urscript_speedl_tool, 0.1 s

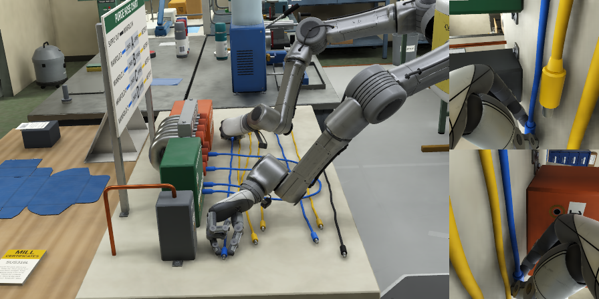R -11 711 1889, -1 57 82, -100 -4 2, 0, tips 16 38 134, 17 62 135, 7 47 78, -11 44 69. L -40 711 1141, -6 57 -82, 100 4 -5, 4, tips 16 -35 135, 17 -64 135, 7 -47 80, -11 -44 71. Base. Camera 724, -2 37 93, 100 5 0

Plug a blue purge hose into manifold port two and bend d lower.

speedl(in_tool([-0.014, 0.001, -0.012, 0.00, 0.00, 0.00]), a=5) # right
rq_move(255) # right
set_thumb([0.000, 0.000, 0.000]) # right
set_index([0.000, 0.000, 0.000]) # right
set_middle([0.000, 0.000, 0.000]) # right
set_ring([0.000, 0.000, -0.012]) # right
speedl(in_tool([-0.011, -0.005, -0.011, 0.00, 0.00, 0.00]), a=5) # left
rq_move(255) # left
set_thumb([0.000, -0.014, -0.009]) # left
set_index([0.006, 0.016, -0.008]) # left
set_middle([0.000, 0.000, 0.000]) # left
set_ring([0.000, 0.000, 0.000]) # left
set_base([0.000, 0.000, 0.00])
